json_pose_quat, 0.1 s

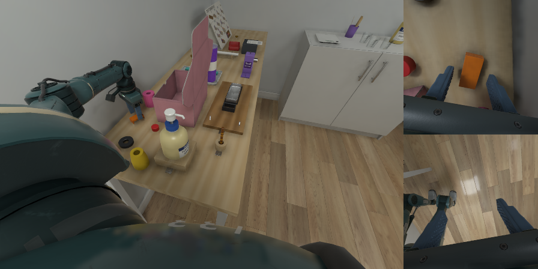R 388 -341 228, -1 0 -100, 28 -96 0, 84. L 423 651 35, -1 1 -100, 12 99 0, 56. Base. Head 35 46. Camera 95 47 535, 57 40 -72, 58 -81 0
{"right": {"position": [0.388, -0.341, 0.228], "rotation": [0.000, -0.990, -0.139, 0.005], "gripper": 0.084}, "left": {"position": [0.423, 0.651, 0.035], "rotation": [0.003, -0.059, -0.998, -0.003], "gripper": 0.056}, "base": [0.000, 0.000, 0.000], "head": [0.619, 0.800]}

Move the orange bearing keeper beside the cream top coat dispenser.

{"left": {"position": [0.424, 0.651, 0.026]}, "head": [0.617, 0.799]}
